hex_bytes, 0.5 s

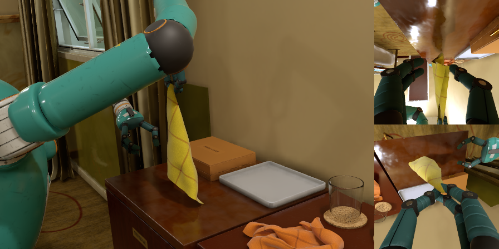R -42 198 1113, 0 95 31, -43 -28 86, 0, tips 0 0 144, 12 9 145, -12 2 147. L -157 396 1259, 46 58 -67, 85 -8 52, 51, tips 0 34 146, 12 -33 147, -12 -33 147. Base. Camera 520, -2 26 97, 100 7 0

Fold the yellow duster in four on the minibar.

7CD814801807804487FFF800800800800800800800800800800800800800800800988800800800800800800800800800800800800
